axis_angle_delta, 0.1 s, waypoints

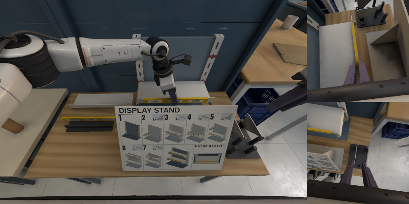R 379 -403 279, 18 0 -98, 1 -100 0, 28. L 506 -100 167, 1 -35 -94, -100 -1 0, 9. Base. Head 0 51. Camera 144 0 593, 63 0 -78, 0 -100 0

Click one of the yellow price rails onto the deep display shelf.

right position: 0.2 -0.1 -0.1; rotation: -0.09 0.58 -0.81 0.7
left position: 0.1 0.1 -0.8; rotation: 0.89 0.00 -0.46 0.9; gripper: 0.0
head: -0.1 -0.1
